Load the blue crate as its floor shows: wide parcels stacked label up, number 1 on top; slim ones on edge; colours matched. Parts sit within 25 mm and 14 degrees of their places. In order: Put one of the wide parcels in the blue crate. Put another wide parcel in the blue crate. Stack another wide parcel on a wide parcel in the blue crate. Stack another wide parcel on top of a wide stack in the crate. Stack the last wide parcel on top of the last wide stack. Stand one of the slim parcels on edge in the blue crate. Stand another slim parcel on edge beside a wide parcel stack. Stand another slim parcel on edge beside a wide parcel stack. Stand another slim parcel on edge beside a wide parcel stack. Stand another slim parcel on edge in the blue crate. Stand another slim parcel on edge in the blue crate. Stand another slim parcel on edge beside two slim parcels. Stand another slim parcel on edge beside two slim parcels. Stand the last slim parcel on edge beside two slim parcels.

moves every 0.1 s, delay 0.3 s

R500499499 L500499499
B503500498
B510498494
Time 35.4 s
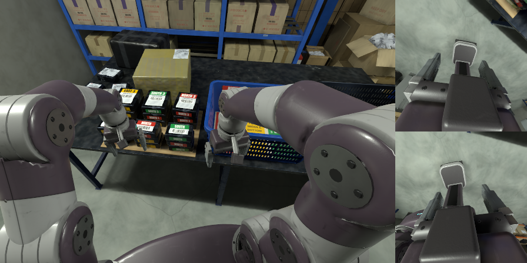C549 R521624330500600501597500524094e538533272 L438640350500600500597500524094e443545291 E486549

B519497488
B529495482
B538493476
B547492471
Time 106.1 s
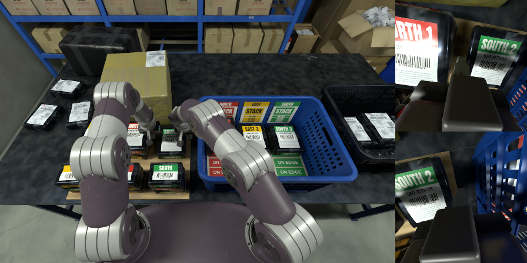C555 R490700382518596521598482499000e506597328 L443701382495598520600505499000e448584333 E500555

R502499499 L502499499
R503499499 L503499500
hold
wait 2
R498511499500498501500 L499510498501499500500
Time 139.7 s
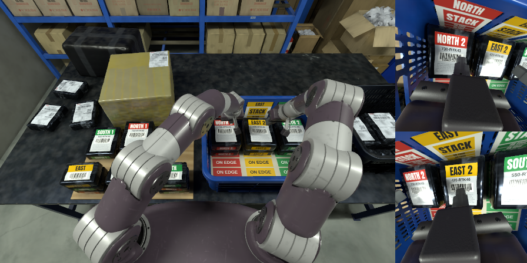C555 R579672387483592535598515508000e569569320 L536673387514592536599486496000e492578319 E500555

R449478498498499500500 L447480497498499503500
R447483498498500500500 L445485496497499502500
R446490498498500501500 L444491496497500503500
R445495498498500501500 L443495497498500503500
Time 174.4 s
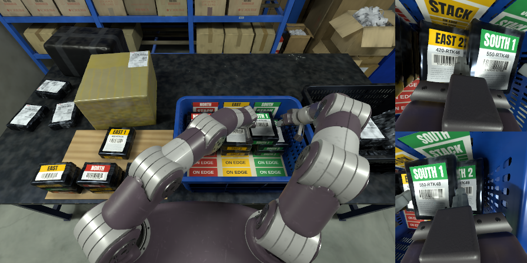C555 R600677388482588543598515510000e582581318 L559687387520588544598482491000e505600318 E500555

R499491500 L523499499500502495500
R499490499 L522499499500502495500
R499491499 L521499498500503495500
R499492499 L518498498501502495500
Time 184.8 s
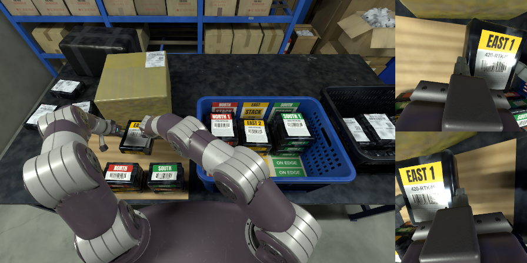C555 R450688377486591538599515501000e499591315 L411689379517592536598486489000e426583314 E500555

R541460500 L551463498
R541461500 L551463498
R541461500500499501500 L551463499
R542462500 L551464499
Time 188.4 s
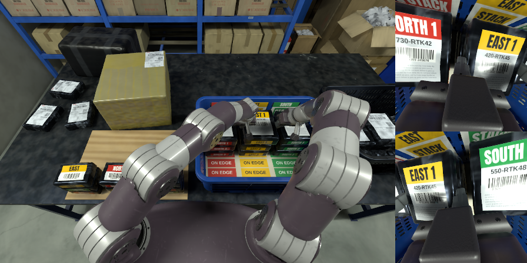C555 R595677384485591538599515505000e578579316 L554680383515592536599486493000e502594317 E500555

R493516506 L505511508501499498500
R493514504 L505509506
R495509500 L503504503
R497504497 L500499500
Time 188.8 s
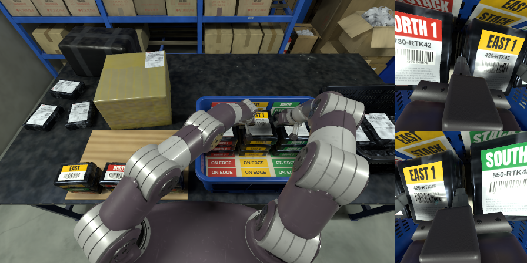C555 R595682387484591538599515507000e578583319 L554684385514592536599486496000e503599318 E500555

R499501496 L497498499
R502499497500499501500 L496498500
hold
L498498499
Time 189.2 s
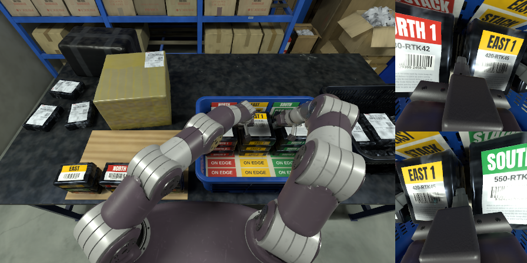C555 R595685388483591537598516507000e579586320 L554686386515592537599485495000e502600319 E500555

hold
hold
hold
hold
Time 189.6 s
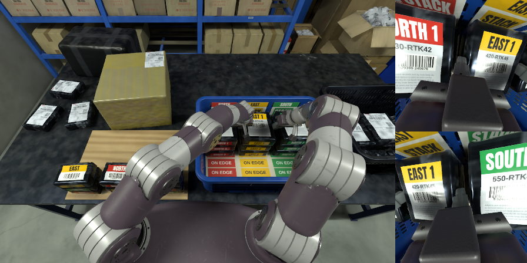C555 R596684387482591537598516508000e580586320 L553686386516591537599484495000e502600319 E500555

R498499499 L497499499
R497499499 L496499499
R497499499
L498499498
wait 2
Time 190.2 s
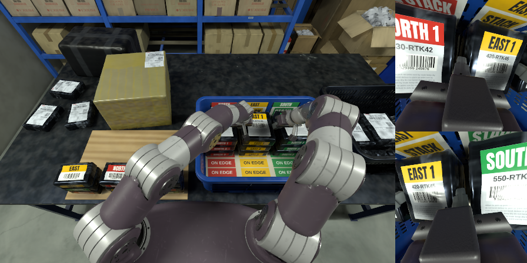C555 R595685387482591537598516508000e580586320 L553686386516591537599484495000e502599319 E500555

R499486499 L499486499
R500473499 L498473499
R497466498499501500500 L495466497
R490470495498503500511 L488469493499501500500
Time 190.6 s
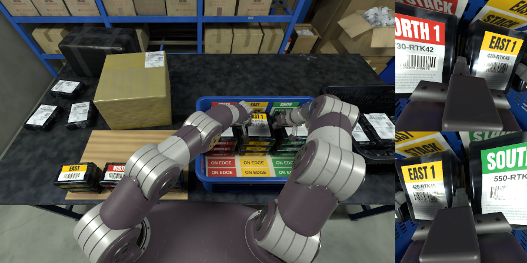C555 R595684387482591537598516508000e579585320 L552686386516592537599484495000e501598319 E500555

R473479490497507501500 L473475486498502500500
R457488485495511501517 L459482479497503500500
R449491483494513501500 L450485475496503500500
R446492482493513501509 L448485474495503500500
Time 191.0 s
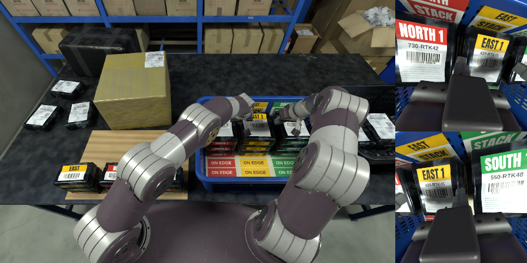C555 R592672386483592536599516504011e574575317 L549673385517592536599484494000e497584317 E500555

R446492482493513502500 L449486474495504500500
R447492482493514502509 L450486475495504500500
R448492482493514502500 L450486475495503501500
R447492482493513502509 L449487474495503501500
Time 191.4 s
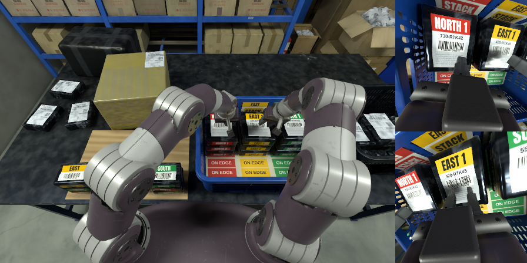C555 R571669380488594531597518484029e562565314 L530666375519593531598483490000e485567311 E500555

R446492482493513502500 L448492474495504500500
R446492482493514502509 L448499474495504500500
R446493482493514502500 L448507474495504501500
R446492482494513502510 L449514475495504501500
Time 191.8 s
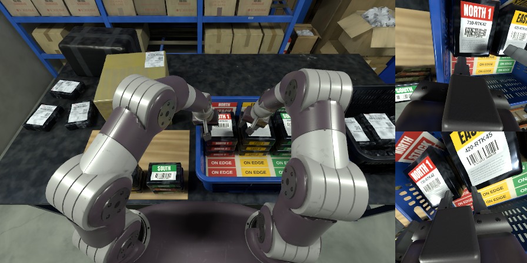C555 R549666372491597524591518463047e549558312 L508661365521595524597482486000e471557304 E500555

R446492482494513502500 L451518475495504501500
R446492482493514502509 L451520475495503501500
R446492482493514502500 L451520475496503500500
R446492483493514502509 L451520475496503500500
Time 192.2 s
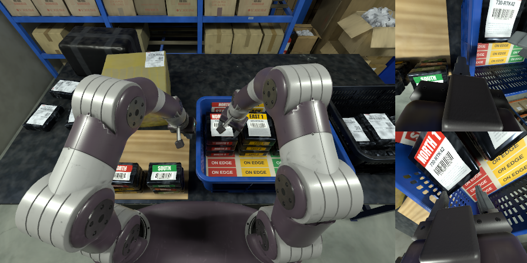C555 R526662365493598517581515444066e537554309 L487664355522596516596481481000e461556301 E500555

R446492482493513502500 L451520475496504501500
R448493483494513502507 L451520475495504501500
R452504484494512502500 L451520475495503501500
R459520486495511502500 L453519477496503501500
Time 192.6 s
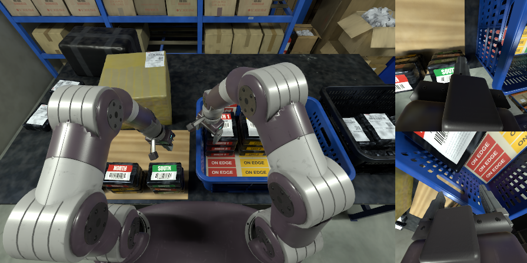C555 R503659357494599508567510427084e526554307 L467673345523597509595479478000e451559300 E500555

R471537490496507502500 L462515481497503501500
R482546494498504502503 L473511485497502502500
R490541496499503502500 L486505492
R495530497
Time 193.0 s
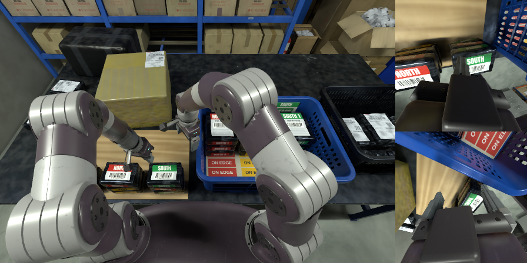C555 R485664351493600502554505416091e516561309 L447681335524597503594477474000e441564301 E500555

R498516498500501501500 L501500498
hold
hold
hold
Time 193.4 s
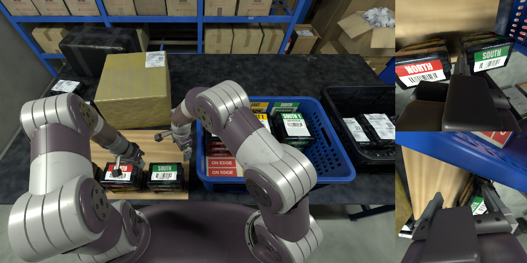C555 R480680349492600500551504414094e511570313 L441683333523597500594478474000e439565301 E500555

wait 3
R502500500 L502499500
hold
hold
R502499499
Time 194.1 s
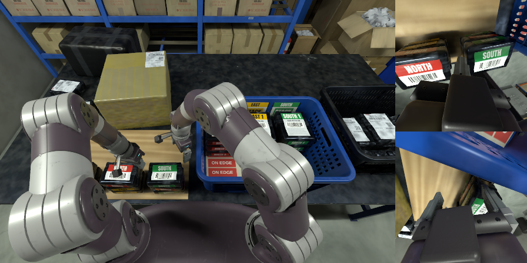C555 R480680350491600500550504414094e511570313 L441683333523597500594478474000e439565301 E500555

hold
R500502498 L501502499
R498511495 L501509499500501500500
R497519493 L501516499
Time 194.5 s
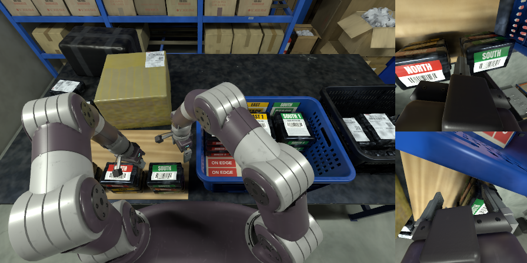C555 R481680350491600500550504414094e512570313 L442683333523597500594478474000e439565302 E500555

R498524495 L502521498
R499522498 L502521499501500500500
R499517499 L502516499
R498510498 L504510499
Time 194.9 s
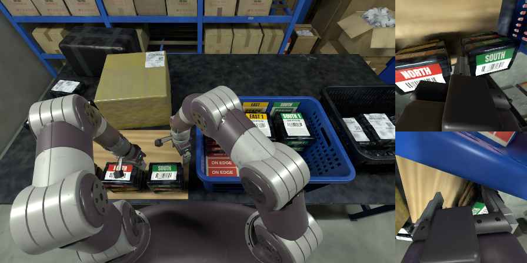C555 R479688348492600500550504414094e509575315 L442690333523597500594478473000e438570305 E500555

R497504499 L505504499
R497501499 L504501499
L503499499
hold
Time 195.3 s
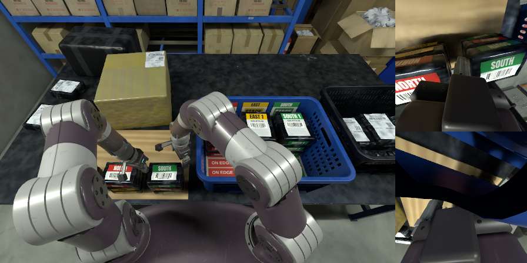C555 R478693348491600500550504414094e507579316 L443695333523597500594478473000e438574306 E500555

hold
R500486500 L502487499
R500474500 L502474498
R499466499 L503467497
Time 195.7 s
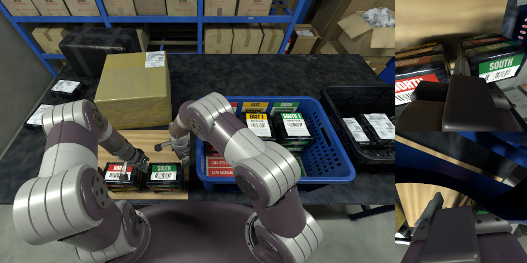C555 R478693348492600499551504414094e507580316 L443695333522597501594479473000e438574306 E500555

R499466497 L503467495
R499470492 L503470491
R499475488 L503476487
R499483487 L503484486
